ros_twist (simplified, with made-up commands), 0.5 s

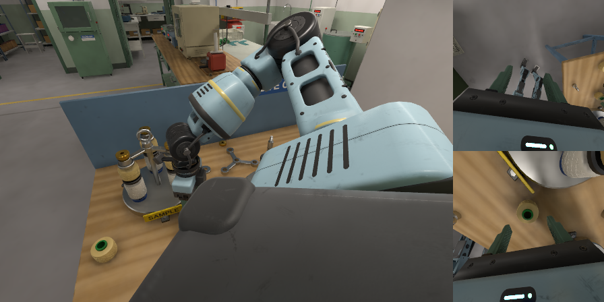R 371 -383 101, -1 1 -100, 28 -96 -1, 73. L 398 254 316, 0 1 -100, 31 -95 -1, 64. Base. Head -66 38. Camera 125 -78 576, 32 -72 -61, -91 -41 0

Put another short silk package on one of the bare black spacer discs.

right_twist: {linear: {x: 0.002, y: 0.004, z: -0.020}, angular: {x: 0.00, y: -0.01, z: -0.02}}
right_gripper: {position: 0.073}
left_twist: {linear: {x: 0.000, y: 0.000, z: 0.000}, angular: {x: 0.00, y: 0.00, z: 0.00}}
left_gripper: {position: 0.064}
cmd_vel: {linear: {x: 0.000, y: 0.000}, angular: {z: 0.000}}
head: {pan: 0.00, tilt: 0.00}
